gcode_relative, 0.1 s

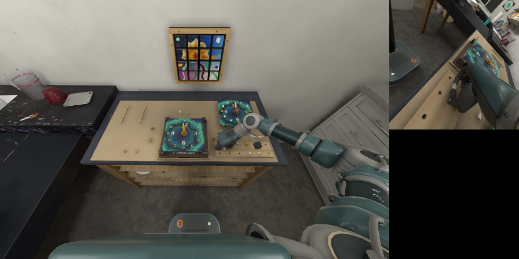R 449 -156 828, 0 1 -100, -16 99 1, 6, tips 18 32 106, 18 61 108, 7 45 63, -10 43 56, -22 42 51. Base. Head 0 54. Camera 127 -5 1453, 59 0 -81, 0 -100 0

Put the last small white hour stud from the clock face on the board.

G91 G1 X-0.1 Y0.1 Z-1.6 A0.0 B0.0 C0.0 S0.0
M100 (index) -0.1 -1.3 0.0
